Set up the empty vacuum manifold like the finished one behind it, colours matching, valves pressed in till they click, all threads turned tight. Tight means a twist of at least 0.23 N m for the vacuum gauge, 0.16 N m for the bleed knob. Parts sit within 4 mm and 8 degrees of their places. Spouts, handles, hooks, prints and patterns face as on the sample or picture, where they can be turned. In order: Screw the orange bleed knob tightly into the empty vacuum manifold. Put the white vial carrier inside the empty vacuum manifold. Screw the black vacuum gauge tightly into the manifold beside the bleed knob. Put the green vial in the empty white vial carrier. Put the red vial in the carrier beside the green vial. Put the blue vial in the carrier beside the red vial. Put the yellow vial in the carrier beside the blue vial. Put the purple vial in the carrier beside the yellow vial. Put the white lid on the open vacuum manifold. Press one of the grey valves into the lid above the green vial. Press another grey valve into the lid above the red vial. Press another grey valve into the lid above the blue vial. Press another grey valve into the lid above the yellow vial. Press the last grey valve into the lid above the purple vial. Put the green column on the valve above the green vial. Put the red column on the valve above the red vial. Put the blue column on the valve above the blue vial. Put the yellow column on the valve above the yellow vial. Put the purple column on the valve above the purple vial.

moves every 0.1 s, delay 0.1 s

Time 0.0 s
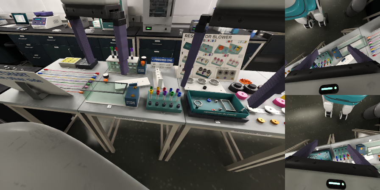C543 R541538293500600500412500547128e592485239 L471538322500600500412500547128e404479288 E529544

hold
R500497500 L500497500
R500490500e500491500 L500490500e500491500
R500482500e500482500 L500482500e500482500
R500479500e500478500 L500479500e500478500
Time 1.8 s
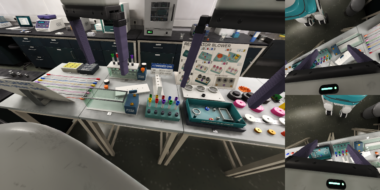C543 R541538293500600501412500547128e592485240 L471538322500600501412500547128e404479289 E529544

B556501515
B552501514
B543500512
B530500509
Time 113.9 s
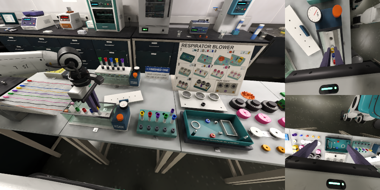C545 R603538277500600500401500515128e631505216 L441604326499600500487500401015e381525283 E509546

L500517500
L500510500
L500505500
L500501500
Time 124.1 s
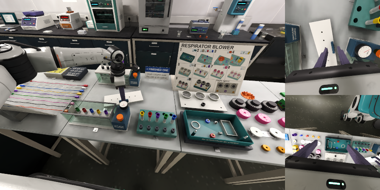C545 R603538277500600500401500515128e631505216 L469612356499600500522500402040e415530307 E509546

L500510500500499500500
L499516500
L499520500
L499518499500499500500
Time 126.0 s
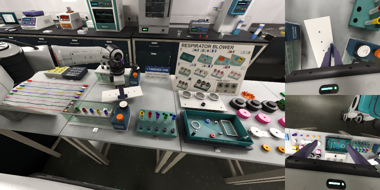C545 R603538277500600500401500515128e631505216 L469608355499600500524500403012e413527306 E509546

L494457497500476500500e494479494
L495469496500469500500e496483495
L493476496500466500500
L492477496500466500500
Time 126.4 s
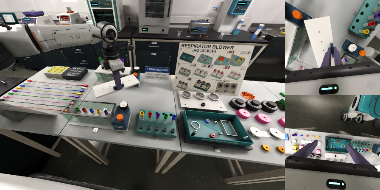C545 R603538277500600500401500515128e631505216 L466589354499600500555500417012e411518303 E509546

L490478495500466500500
L488480494501465500500
L484485492501465500500
L482489490500466501500
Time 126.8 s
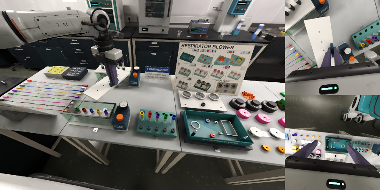C545 R603538277500600500401500515128e631505216 L462580351500600500590500457012e407513300 E509546

L480495490499466501500
L479501490500466500500
L480506490500466500500e481498487
L480508489500465501500
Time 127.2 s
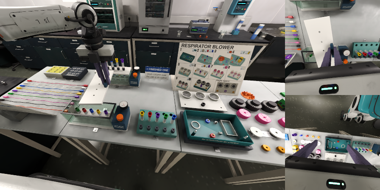C545 R603538277500600500401500515128e631505216 L453578347501600500600499508012e398512295 E509546

L481509490500465501500
L481509490499466501500
L481510490499466500500
L481511490500466500500
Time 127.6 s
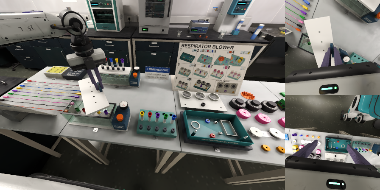C545 R603538277500600500401500515128e631505216 L445582343500600500582500558012e391513290 E509546

L482511490500466501500
L483511491499466501500e489502489
L485512492499468501500e490502490
L487513493499471500500e491505492
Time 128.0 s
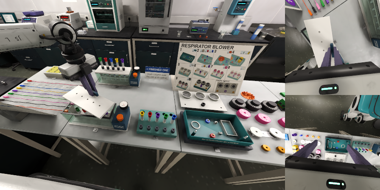C545 R603538277500600500401500515128e631505216 L437588338501600500542500591012e384515284 E509546

L492513496499481500500e495504496
L497511498499491500500
L499505499499497501500
L500501499
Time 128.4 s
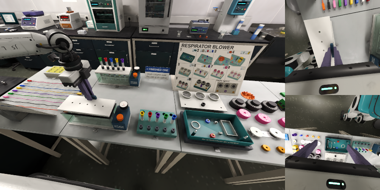C545 R603538277500600500401500515128e631505216 L433594336501600500513500599012e382517282 E509546

L500499500500500500500
hold
L500499500
L500501500499499500500
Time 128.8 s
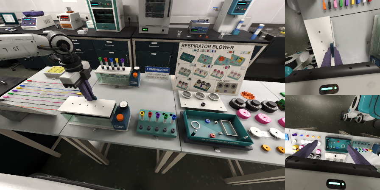C545 R603538277500600500401500515128e631505216 L433594336500600500512500599012e382517282 E509546

L500504501
L500505501
L500505501500500500500
L500504500
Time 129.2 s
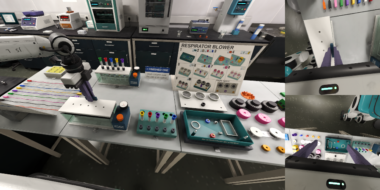C545 R603538277500600500401500515128e631505216 L433596337500600499511501599012e382518282 E509546

L500503499
L500502499
hold
L500499500
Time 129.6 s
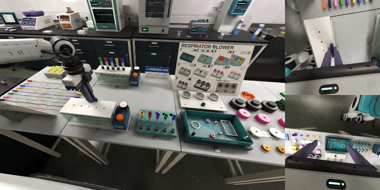C545 R603538277500600500401500515128e631505216 L433598337501600499511500599012e382518283 E509546

hold
L500500500500500500515
hold
hold
hold
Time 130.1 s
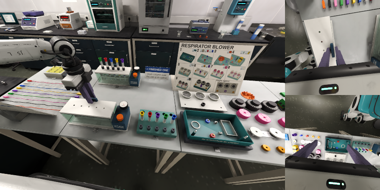C545 R603538277500600500401500515128e631505216 L433598337501600500511500599027e382519282 E509546

L500499500
L500492500
L501484500500502500506
L505478497500511500500
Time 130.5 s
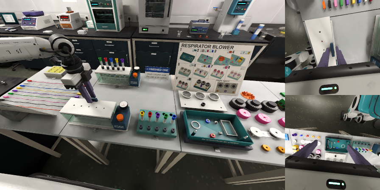C545 R603538277500600500401500515128e631505216 L433595337501600500511500599033e382518282 E509546

L512476494500522500500
L520478491500529501500
L525483489500533501500
L528486488500535500500e511490508
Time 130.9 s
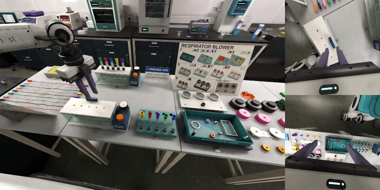C545 R603538277500600500401500515128e631505216 L439586334500600500545500589033e383515283 E509546

L529488488500535499500e512490508
L529490487500534500500e513492509
L529491487500534500500e514493510
L530490487499535500500
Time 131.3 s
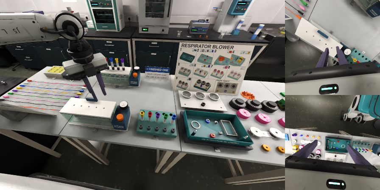C545 R603538277500600500401500515128e631505216 L452580329500600500584500554033e389511287 E509546

L530491487499535500500
L530491487500534499500
L529490487500534499500
L529490487500535500500
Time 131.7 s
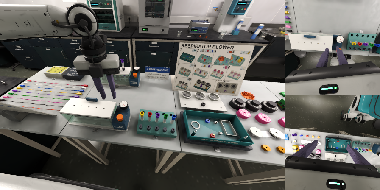C545 R603538277500600500401500515128e631505216 L465576323500600500600500504033e396508292 E509546

L530491487500535500500
L530492487499534499500e522493509
L530492487499534499500
L530497487500535500500
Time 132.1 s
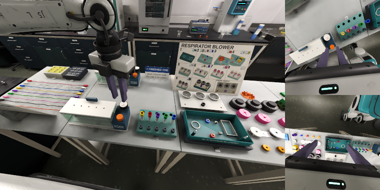C545 R603538277500600500401500515128e631505216 L478572317499600499588500453033e405506297 E509546

L529504487500535500500
L526514489500534499500
L522522491500534499500
L516527493500535500500
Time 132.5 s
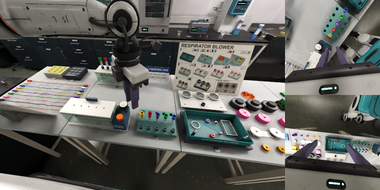C545 R603538277500600500401500515128e631505216 L490576312499600500552500414033e415507302 E509546

L512531495500535500500
L510537496500534499500e508519508
L507542497500532499500e507520507
L505547498500521500500
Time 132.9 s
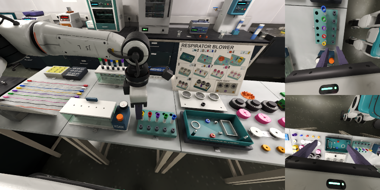C545 R603538277500600500401500515128e631505216 L496591310499600500502500400033e421515306 E509546

L503549498500510500500
L502538499
L501524500
L500511500
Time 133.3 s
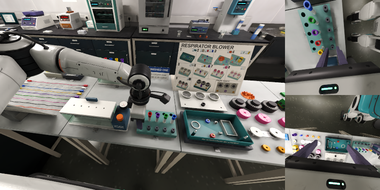C545 R603538277500600500401500515128e631505216 L497609309499600500487500401033e424525309 E509546

hold
hold
hold
L500506500
L500513500
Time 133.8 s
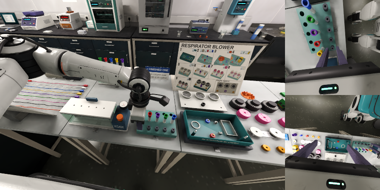C545 R603538277500600500401500515128e631505216 L497611309499600501487500401033e424526309 E509546

L501516500
L501514500500500500477
L500508500
hold
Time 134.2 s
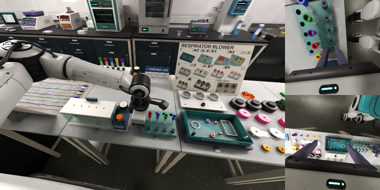C545 R603538277500600500401500515128e631505216 L497617309499600500487500401033e425530309 E509546

hold
L500500500
hold
L500499500
L500493500
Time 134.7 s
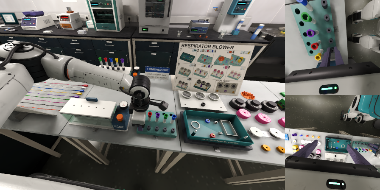C545 R603538277500600500401500515128e631505216 L497617309499600500487500401017e425530310 E509546

L500483500
L497467501
L493455502
L481451504e476472490
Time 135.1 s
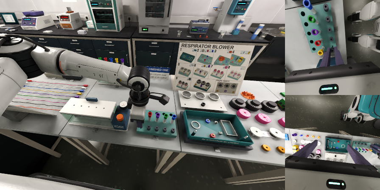C545 R603538277500600500401500515128e631505216 L496607310500600501487501401017e424526309 E509546

L468453507
L456462510
L448472512
L443481514
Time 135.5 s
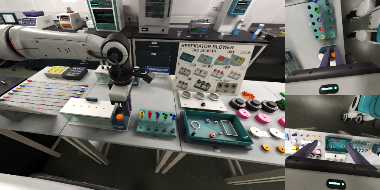C545 R603538277500600500401500515128e631505216 L481588313500600501487501401017e409516303 E509546

L442487514
L441492514
L440496515e462507468
L440498515e465509467
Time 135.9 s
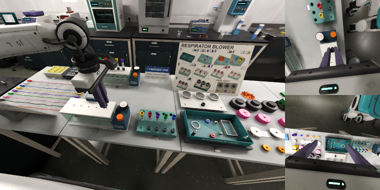C545 R603538277500600500401500515128e631505216 L455583319500600500487500401017e389519290 E509546

L440499515e471511469
L440501515e476511471
L441503515e480512473
L445508513e484511476
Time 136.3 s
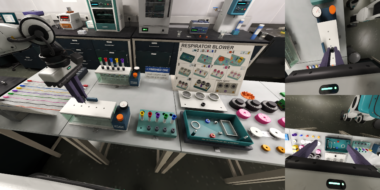C545 R603538277500600500401500515128e631505216 L429583325500600500487500401017e375523275 E509546

L453513511e489509482
L472516507
L489516503
L498509501
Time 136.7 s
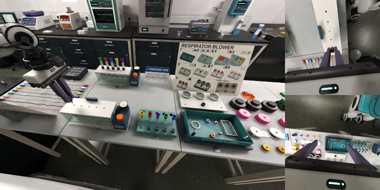C545 R603538277500600500401500515128e631505216 L412588329500600500487500401017e370527267 E509546

hold
hold
hold
L500503501
L499505502
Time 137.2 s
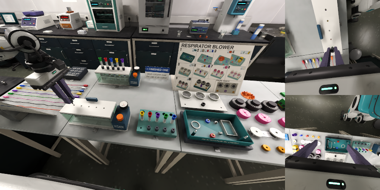C545 R603538277500600500401500515128e631505216 L412590329499600500487500401017e370528267 E509546

L499509501
L500512500
L500513500
L500513500
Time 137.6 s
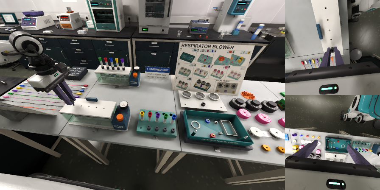C545 R603538277500600500401500515128e631505216 L412593329499600500487500401017e370529267 E509546

L500517500
L500517501
L500515500
L499518500
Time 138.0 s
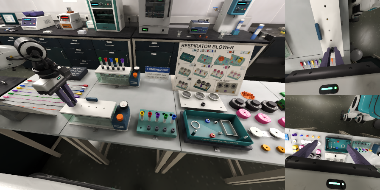C545 R603538277500600500401500515128e631505216 L412597330499600501487501401017e370530268 E509546

L499519500
hold
hold
L499521500
L500523500
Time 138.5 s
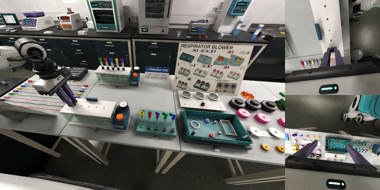C544 R603538277500600501401500515128e630505217 L411597330499600501487501401017e369530268 E509546

L500523501
hold
hold
L500513501
L500504501499500499511
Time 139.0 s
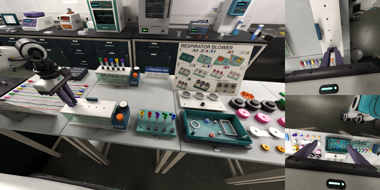C544 R603538277500600501401500515128e630505217 L411597330499600501487501401017e370530268 E509546

L500502501
hold
hold
L500499500
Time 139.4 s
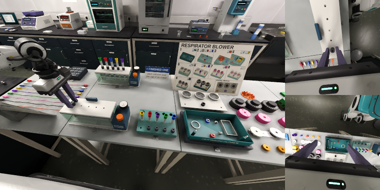C545 R603538277500600500401500515128e631505216 L412597329499600500487500401028e370530267 E509546

L500492500
L502484500500500500504
L511474498
L523468495
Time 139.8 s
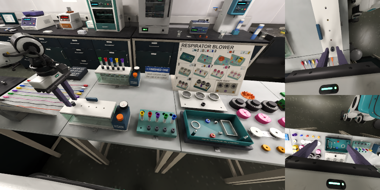C545 R603538277500600500401500515128e631505216 L412592329499600500488500401032e370529267 E509546

L539475491e510486516
L552487488e515484522
L558496486
L559500486
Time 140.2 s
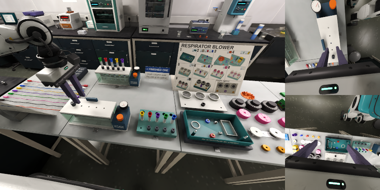C545 R603538277500600500401500515128e631505216 L431583325499600501487500401032e374524274 E509546

L559502486
L559503486
L558503487e535488530
L559502487
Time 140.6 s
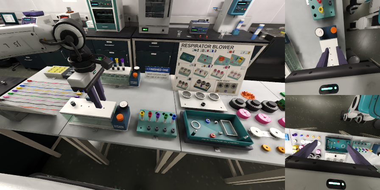C545 R603538277500600500401500515128e631505216 L457584319499600500487500401032e387519288 E509546

L559502486
L559503486
L558507487
L556513487e551498518
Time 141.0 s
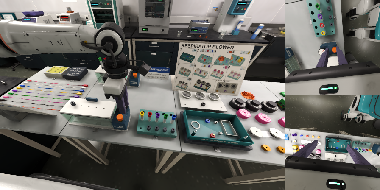C545 R603538277500600500401500515128e631505216 L483585313499600500487500401032e407515301 E509546

L551524489e549505515
L543534491e543513512
L530543494
L517545497
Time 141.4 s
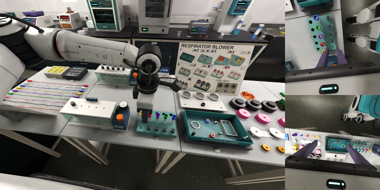C545 R603538277500600500401500515128e631505216 L504597309498600500487500401032e429517308 E509546

L507536499
L501522500
L499510500
L499503500
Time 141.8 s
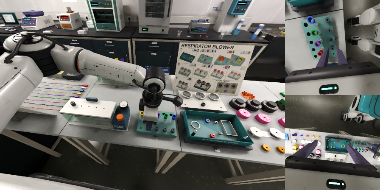C545 R603538277500600500401500515128e631505216 L507610308499600500487500401032e435525310 E509546

hold
hold
L500507501
L500514501
L500517500
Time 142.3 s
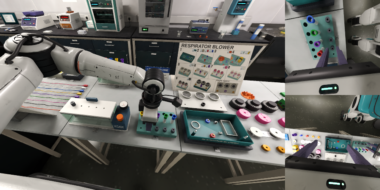C545 R603538277500600500401500515128e631505216 L507612308499600500487500401032e435526310 E509546

L500515500500500500478
L500509500
hold
hold
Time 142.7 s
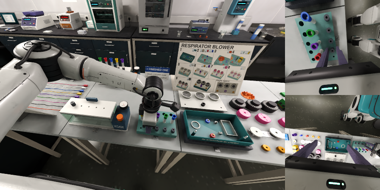C545 R603538277500600500401500515128e631505216 L507618308499600500487500401030e435530311 E509546

hold
hold
L500499500
L500492500
L499483500
